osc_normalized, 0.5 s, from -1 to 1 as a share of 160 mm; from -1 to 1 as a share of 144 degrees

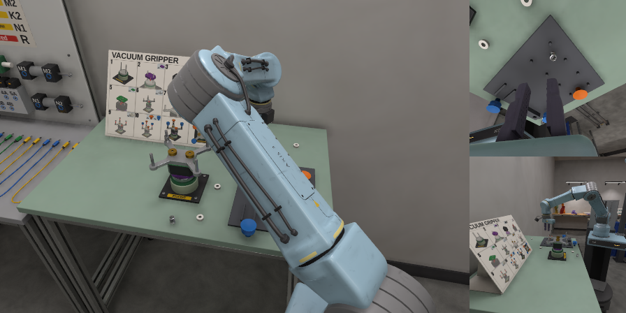R 428 -429 142, 1 -1 -100, -24 -97 0, 23. Base. Camera 149 261 651, 35 -70 -62, -89 -46 2

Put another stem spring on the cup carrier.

[-0.117, -0.065, -0.510, 0.001, -0.001, 0.001, 0.37, 0.000, 0.000, 0.000]
